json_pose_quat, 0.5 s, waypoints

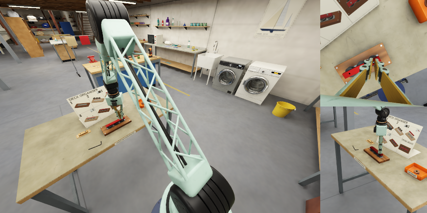R 840 -66 77, 0 0 -100, -57 -82 0, 8. Base. Camera 44 152 769, 59 -53 -61, -67 -74 0
{"arm": {"position": [0.840, -0.066, 0.077], "rotation": [0.000, -0.954, 0.299, 0.002], "gripper": 0.008}, "base": [0.000, 0.000, 0.000]}

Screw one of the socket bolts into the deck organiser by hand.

{"arm": {"rotation": [0.000, -0.864, 0.503, 0.001], "gripper": 0.000}}
